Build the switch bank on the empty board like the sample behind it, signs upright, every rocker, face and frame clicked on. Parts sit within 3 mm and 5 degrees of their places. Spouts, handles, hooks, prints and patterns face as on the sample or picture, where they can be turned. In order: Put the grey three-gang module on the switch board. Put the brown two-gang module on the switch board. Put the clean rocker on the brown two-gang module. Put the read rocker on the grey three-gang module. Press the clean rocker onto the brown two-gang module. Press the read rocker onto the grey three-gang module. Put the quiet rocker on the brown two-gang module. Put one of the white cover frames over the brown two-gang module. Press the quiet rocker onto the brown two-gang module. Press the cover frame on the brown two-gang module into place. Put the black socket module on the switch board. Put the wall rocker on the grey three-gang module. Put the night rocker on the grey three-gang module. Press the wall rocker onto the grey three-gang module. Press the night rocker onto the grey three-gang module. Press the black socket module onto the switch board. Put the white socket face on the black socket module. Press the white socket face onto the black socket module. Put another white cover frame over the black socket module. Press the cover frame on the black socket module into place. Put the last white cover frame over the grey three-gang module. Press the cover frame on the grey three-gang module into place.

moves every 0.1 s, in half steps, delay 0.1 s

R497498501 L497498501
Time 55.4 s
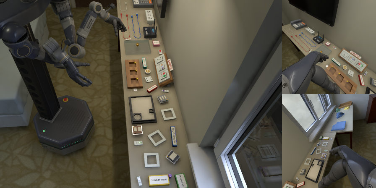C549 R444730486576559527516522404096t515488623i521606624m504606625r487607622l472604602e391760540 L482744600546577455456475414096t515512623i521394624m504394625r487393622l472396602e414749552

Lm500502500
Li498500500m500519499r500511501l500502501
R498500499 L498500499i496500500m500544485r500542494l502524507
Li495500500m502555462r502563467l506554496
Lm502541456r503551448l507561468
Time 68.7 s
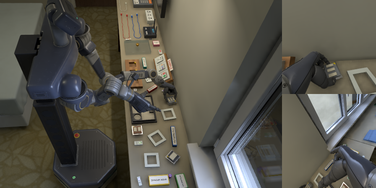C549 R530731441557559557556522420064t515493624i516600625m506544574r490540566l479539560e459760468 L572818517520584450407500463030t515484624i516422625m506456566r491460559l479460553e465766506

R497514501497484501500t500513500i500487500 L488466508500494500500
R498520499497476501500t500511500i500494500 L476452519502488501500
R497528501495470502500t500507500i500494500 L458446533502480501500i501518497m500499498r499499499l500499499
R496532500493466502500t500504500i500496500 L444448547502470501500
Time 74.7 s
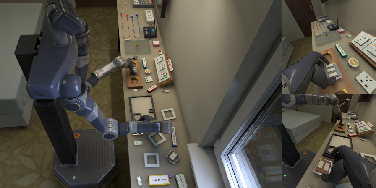C549 R517814453450586495490500599040t515509624i516585625m506544574r490540566l478539560e473771422 L506812579544590504511499401030t515484624i515422625m506455562r490458556l478458551e428772496

R485520499 L500506500501500498500
R492512499t500505500i500495500 L496506500500500494500
R496504499i500494500 L494508498500500489500
Rt500505500 L493510497501500485500
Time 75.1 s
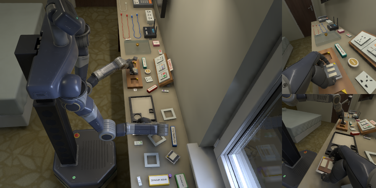C549 R515818453450587495490500599038t515511624i516583625m506544574r490540566l478539560e471771422 L506813579547588504511499401030t515484624i515422625m506455562r490458556l478458551e428771494

L492512499503500486500e505488474
Rt500507500i500493500m500500498r500500498l501500498 L494512500502500490500e511488476
Rm500500497r500500497 L496508500e512492485
Rt500508499i500492499m500500497l500500497 L498504499e510494491
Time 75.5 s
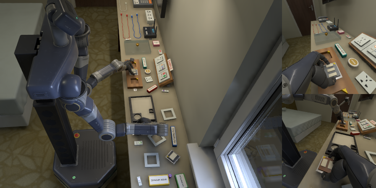C549 R515818453450587495490500599033t515514624i516580625m506544573r490540565l479539559e471772422 L505816579555584505511499401030t515484624i515422625m506455562r490458556l478458551e429769489

Rt500509499i500491499m500500497r500500497 Le506498496
Rt500510499i501489499m500500497l500500498
Rt500511499i501488499m500500497r500501497l501501498
Rt500513498i501487498m500500497l501501498
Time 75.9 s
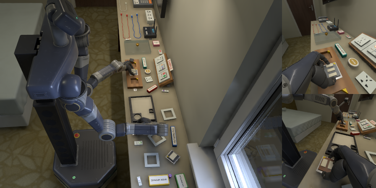C549 R515818453450587495490500599031t516515624i516578625m506544569r490540561l479540555e471772422 L505816579555584506511499401030t515484624i515422625m506455562r490458556l478458551e430769488

Rt500514498i501486498m500500497r500501498l500501498
Rt500515498i501484498r500501498l500501498
Rt500516497i501483497m500501498r500501498 Lt501487498i501514498
Rt500518497i501482497m500501498r500501498l500501498 Lt500495500i500505500
Lt500501500i500499500
Rm500500498r500501498 Lt500502500i500498500
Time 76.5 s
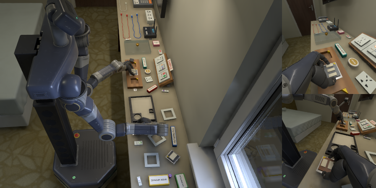C549 R515818453450587495490500599031t516516624i515578625m506545564r490542558l478542552e471772422 L505816579555584506511499401032t516486625i515421625m506455562r490458556l478458551e430769488

Lt500503500i500497500
Lt500504500i500496500
Lt500506500i500494500m500501505r500500503l500501501
Lt499505500i499493500m500501506r500501504l500502505
Lt499504500m500499507r500502507l500501504
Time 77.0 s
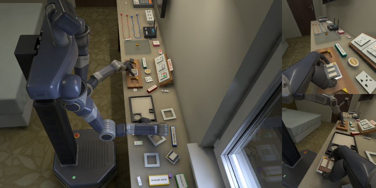C549 R515818453450587495490500599031t516516624i515578625m506545563r490542556l478542552e471772422 L505816579555584505511499401040t516491624i515416625m506456566r490458559l478460553e430769488

Li499495500m500500506l500501503
Lm500500505r500500503l501500502
Li500498500m500501504r500500503l501501504
Lt500493500i500507500m500500501r500500502l501500503
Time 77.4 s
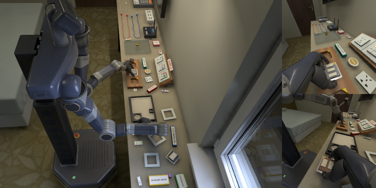C549 R515818453450587495490500599031t516516624i515578625m506545563r490542556l478542552e471772422 L505816579555584505511499401043t515493625i515413626m506456573r490459564l479461557e430769488

Lt500485499i501514499m500500497r500500498l500500499
Lt500481498i501519498l501500497
Lt500489499i501511499m500500497l501500497
R498494499 L497494501t500496500i500504500m500500497r500500497l501499498
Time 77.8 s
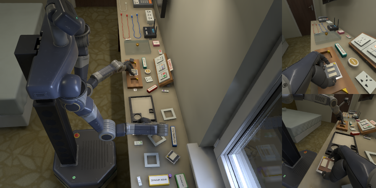C549 R515818453450587495490500599031t516516624i515578625m506545563r490542556l478542552e471772422 L505816579555584505511499401030t516484624i515422625m506456570r490460562l479461556e430769488

R497484501500502500500 L497486501t499501500i499499500m500500497l500499498
R498468512500506500500 L497472501501502498500m500500499r500499499l500499500
R496456526500510500500 L496462500501504498500m500500502r500500502l500500502e503498497
R495450547501520498500 L490460505500510500500t500504500i500497500m500500506r500500503e502500501
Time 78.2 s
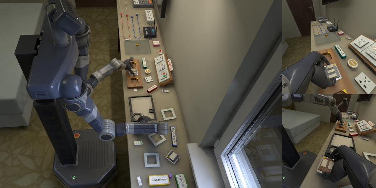C549 R515812456450587497494500600031t515516624i515578625m506545563r490542556l478542552e470772423 L505811579555583505510499400032t515485624i515421625m506456569r490459561l479460555e430768488

R493452564499528497500 L484464509500516500500t500506500i500495500e495504509
R493464559501526498500 L482474508500518500500t500505500m500500504r500500502l500500502e488508515
R496484533500514500500 Lr500500502e492506510
R499496508500504500500 L496498500500504500500l500500502
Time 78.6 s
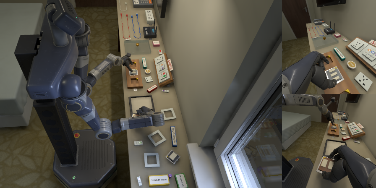C549 R514804467452587505511500599031t515516624i515578625m506545563r490542556l478542552e465774426 L502805580555584499499499400039t515491624i515416625m506456574r490459564l479460558e428769490

R501500498 Lr500500502
Ll500501501
hold
R497498501
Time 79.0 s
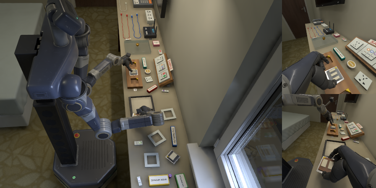C549 R514805467452587505511500599031t515516624i515578625m506545563r490542556l478542552e465774426 L502805580555584499498499400040t515491624i515416625m506456574r490459566l479461559e428769490

R496494522500510500500 L490496505500510500500
R494486551501524498500 L479492509500522500500e490510520
R492482567500530496500 L474488513500530500500e498512523
R491482574499532497500 L473486515500532500500e513510522
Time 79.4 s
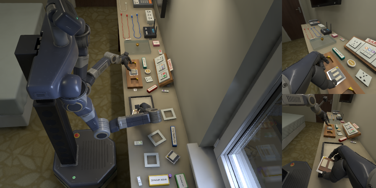C549 R514802477454588512525500597031t515516624i515578625m506545563r490542556l478542552e461775427 L498804581554584491485499401040t515491624i515416625m506456574r490459566l479461559e427771493

R493488576499534497500 L473484515500534500500e527512525
R491494580500536496500 L471486515500536500500e530514535
R490498582501538496500 L468486516502538501500e521518546
R490498584501538498500 L468486516502540501500e510520557
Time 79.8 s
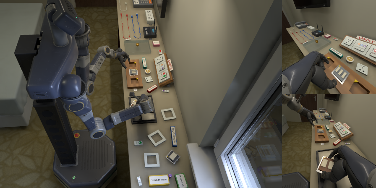C549 R513801495461589523550500587031t515516624i515578625m506545563r490542556l478542552e454777428 L492801584549584477459499409040t515491624i515416625m506456574r490459566l479461559e432774500

R492498584499538497500 L468484516500538500500e501520565
R491500586497538497500 L469484514500538500500e490518571
R492498584499540497500 L469486514500538500500e478516575
R490498584499538497500 L469486514500538500500
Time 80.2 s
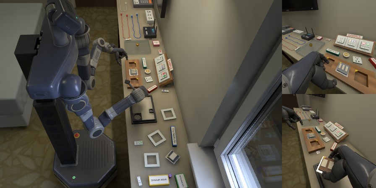C549 R511801514470590532573500569031t515516624i515578625m506545563r490542556l478542552e452777430 L486798587541584464434500425040t515491624i515416625m506456574r490459566l479461559e431778516

R490500584499538497500 L469486514502538501500
R490500584499538497500 L471486515502538501500e440498580
R492500584498538499500 L474488512500534500500e433492575
R492502583498538499500 L475490510500528500500e437486564
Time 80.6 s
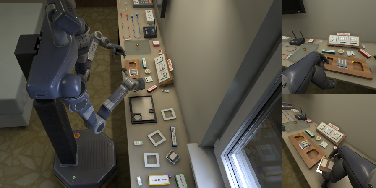C549 R510801534481591537589500546031t515516624i515578625m506545563r490542556l478542552e455775438 L479795591529585455416500446040t515491624i515416625m506456574r490459566l479461559e418778532

R492508578496538499500 L483490506500522500500e454486547
R491516574498536499500 L489492502500514500500e471488532
R492524566499532497500 L494496500500508500500e483494517
R494528555499526497500
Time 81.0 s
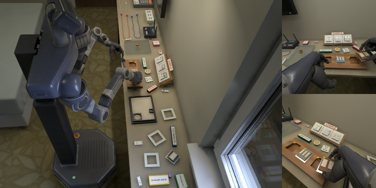C549 R509805551492592539598500521031t515516624i515578625m506545563r490542556l478542552e458770452 L476794592523585452410500457040t515491624i515416625m506456574r490459566l479461559e411776540

R495522541500520500500 L499498497
R496514526500514500500
R498508512500508500500
hold
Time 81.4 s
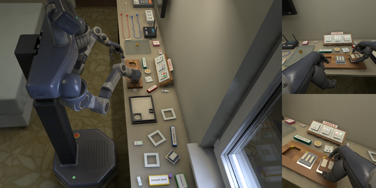C549 R509809558496592539599500510031t515516624i515578625m506545563r490542556l478542552e459766459 L476794592523585452410500457040t515491624i515416625m506456574r490459566l479461559e411776540

hold
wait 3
R500498496
hold
hold
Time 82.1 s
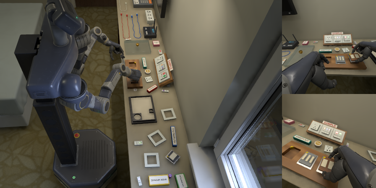C549 R509809557496592539599500510031t515516624i515578625m506545563r490542556l478542552e459766459 L476794592523585452410500457040t515491624i515416625m506456574r490459566l479461559e411776540

hold
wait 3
R498502499
R500508500502502501500
R500510500
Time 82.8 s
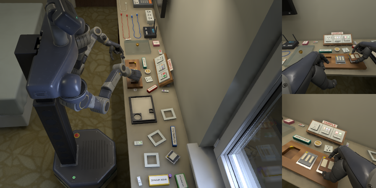C549 R509810558496592539600500510031t515516624i515578625m506545563r490542556l478542552e459766459 L476794592523585452410500457040t515491624i515416625m506456574r490459566l479461559e411776540

R498508499t500518497r499501499l500500499
R498506499
R497504501
R498504499503500499500
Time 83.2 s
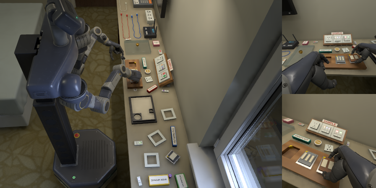C549 R509812558496592540600500509031t514516624i515578625m506545563r490543556l478542551e459766460 L476794592523585452410500457040t515491624i515416625m506456574r490459566l479461559e411776540

R499504497506500500500
R500508494511500500500
R499510491515500501500
R498510493515500501500
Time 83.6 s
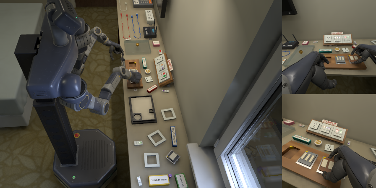C549 R509814558496589546600500509031t514516624i515578625m506545563r490543556l478542551e458768456 L476794592523585452410500457040t515491624i515416625m506456574r490459566l479461559e411776540

R498510493510500502500
R500506496506500500500
R499504497
hold
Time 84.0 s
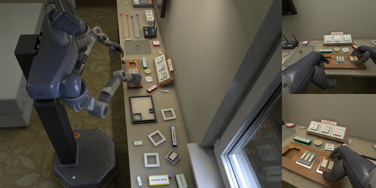C549 R509815557495586551600500510031t514516624i515578625m506545563r490543556l478542551e457769454 L476794592523585452410500457040t515491624i515416625m506456574r490459566l479461559e411776540

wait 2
Rt501509499i501491499
Rt500501500i500500501
Rt500498500i500502500
Rt500497500i500502500
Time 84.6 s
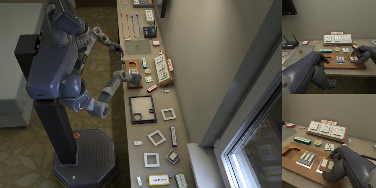C549 R509815557495586551600500510032t514515624i515579626m506545563r490543556l478542551e457769454 L476794592523585452410500457040t515491624i515416625m506456574r490459566l479461559e411776540

Rt500496500i500503500
Rt499493500i500505500m500499503r500499502l500499501
Rt499493500i500506500m500500506r501496504l501497503
Rt500494500m500500506r500499505l500499504
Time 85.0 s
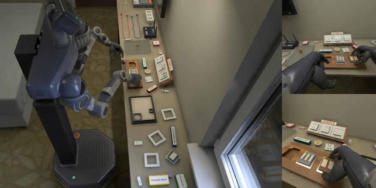C549 R509815557495586551600500509037t515511624i515583626m506544565r490542557l478541551e457769454 L476794592523585452410500457040t515491624i515416625m506456574r490459566l479461559e411776540

Rt500495500m500500506r500499503l501499503
Ri501500500m500499505r500501505l501500506
Rt499499500i500499500m500499505r500499506l501499505
Rt500508500i501495500m500500502r500499504
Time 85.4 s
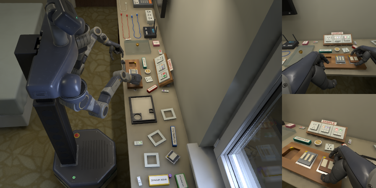C549 R509815557495586551600500509043t516507624i515586626m506543572r490541563l479539557e457769454 L476794592523585452410500457040t515491624i515416625m506456574r490459566l479461559e411776540

Rt500515499i501488499m500500498r500500499l500500499
Rt500520499i501483499r500500497l501500497
Rt499512499i500488499m500500497r500500497
Rt499508499i500494499m500500497r500500497l501501497
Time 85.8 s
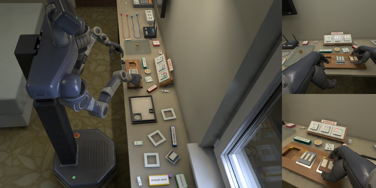C549 R509815557495586551600500510031t517516624i516579625m506543571r490540563l479539557e457769454 L476794592523585452410500457040t515491624i515416625m506456574r490459566l479461559e411776540

R499498497t499500500i500501500m500500497r500500497
R499490497r500501498l500501499 Lt500501500i500498500
R500478496m500500501r500501501l500500501 L500500489
R501466492 L504500478
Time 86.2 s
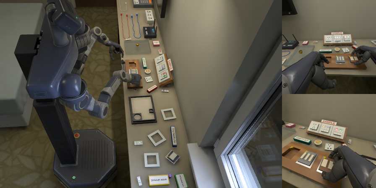C549 R509814557495586551600500510032t516515624i516580625m506543568r490541560l479540555e457769454 L476794592523585452410500457041t515491624i514415625m506456574r490459566l479461559e411776539

R502458477t499494500i499504500m500500506r500500503l500499502 L509502459501502498500
R505454459i499505500 L512504440500504500500
R507456436r500500502l500500502 L518506419502506501500
R510460416r500500502l500500502 L524508402502508501500
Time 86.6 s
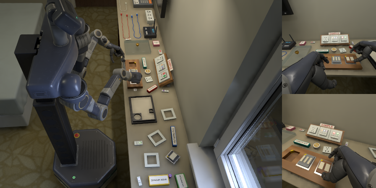C549 R510805551496586551600500509038t515510624i515584625m506543574r490541563l479539557e455773447 L478795581522585452409500458041t515492624i514414625m506456574r490459566l479461559e422779526

R513462402t500499500r500500502 L529506395500508500500e638484383
R516464397l500500502 L530506394500508500500e619462384
R514464396502500501500r500499501 L527510390502508501500e584448386
R514464396 L524512391502508501500
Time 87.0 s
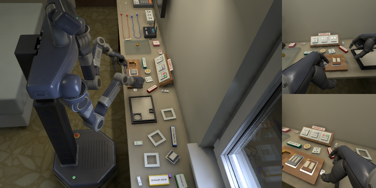C549 R513797529495586551600500509040t515509624i515585625m506543574r490541565l478539559e449777433 L485797559520585452407501463041t515492624i514414625m506456574r490459566l479461559e448771500

R514464394 L524512391499508502500
R514464394 L526510392499508502500
R514464394 L528510393500508500500
R514464396 L528510393500508500500
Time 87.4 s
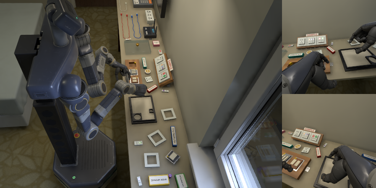C549 R516789506495586552600500509040t515509624i515585625m506543574r490540566l478539560e442779424 L491800535517585451405501468041t515492624i514414625m506456574r490459566l479461559e452755477

R514466396 L525510394502508501500
R516466397500498500500 L524508396502508501500
R516466397 L527508395500508500500
R516464397500500500500 L529508395500506500500
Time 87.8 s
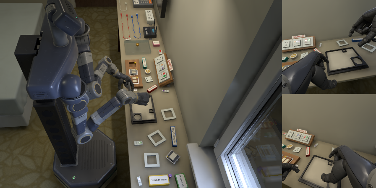C549 R520782483495585552600500510040t515509624i515585625m506543574r490540566l478539560e437779421 L497802511514586450403500474041t515492624i514414625m506456574r490459566l479461559e445737461

R514464396 L527508395500506500500
R514466396500500500500 L527506395500508500500
R514466401 L527502395502508501500
R515466405 L527500395502506501500
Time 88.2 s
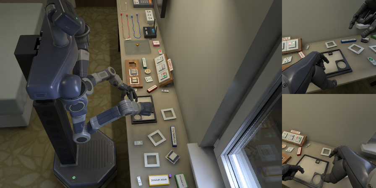C549 R523774459495585552600500509040t515509624i515585625m506543574r490540566l478539560e440779424 L503804488510586450402500480041t515492624i514414625m506456574r490459566l479461559e436722454

R512470411500500500500 L526500397501506498500e479448488
R511472419 L527500399501506498500
R508476433 L525504405500506500500
R507480447 L523508410500506500500
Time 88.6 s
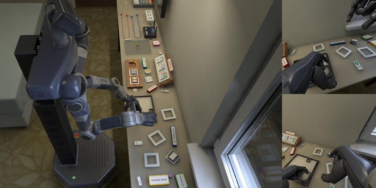C549 R526768440495585553600499509040t515509624i515585625m506543574r490540566l478539560e451778426 L509804465508586450401500484041t515492624i515414625m506456574r490459566l479461559e432712452

R503486463 L520510420501506498500
R502490477500500500500 L517514427501504498500e504494500
R500494489 L514516439500504500500e513498501
R499498497 L513514449e510506502
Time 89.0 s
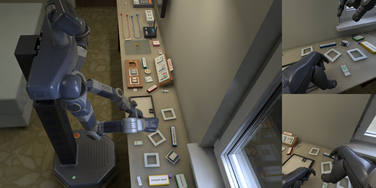C549 R527765432495585553600500509040t515509624i515585625m506543574r490540566l478539560e456777425 L513807447506586450401501488041t515492624i515414625m506456574r490459566l479461559e433711452

L509510465500502500500e508504501
L504506478
L502502490
L499500497
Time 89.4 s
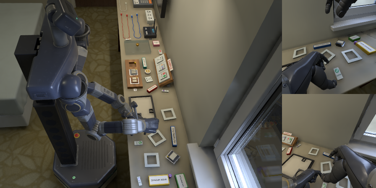C549 R527765432495585553600500510040t515509624i515585625m506543574r490540566l478539560e456777425 L515809439505587450401500490041t515492624i515414625m506456574r490459566l479461559e434712452

hold
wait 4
R499498504 L499500504
R498498506 L498500506
hold
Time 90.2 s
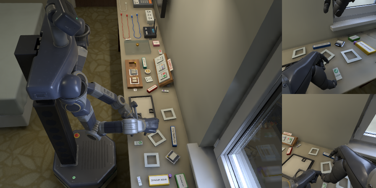C549 R527765432495585553600500510040t515509624i515585625m506543574r490540566l478539560e456777425 L516810440505587450401500490041t515492624i515414625m506456574r490459566l479461559e434712452

hold
hold
Le491512501
Le467530502
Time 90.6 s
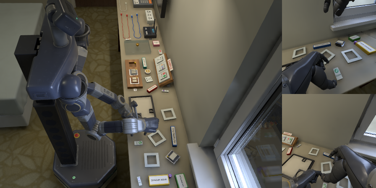C549 R527765433495585553600500510040t515509624i515585625m506543574r490540566l478539560e456777425 L516810440505587450401500490041t515492624i515414625m506456574r490459566l479461559e433713452

Le459544506
Le458550510
Le458554514
L499498502e457554518
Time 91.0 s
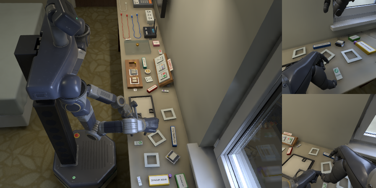C549 R527765433495585553600500510040t515509624i515585625m506543574r490540566l478539560e456777425 L515810440505587450401500490041t515492624i515414625m506456574r490459566l479461559e424723454

Le462556522
Le467556526
Le470558529
Le472560534
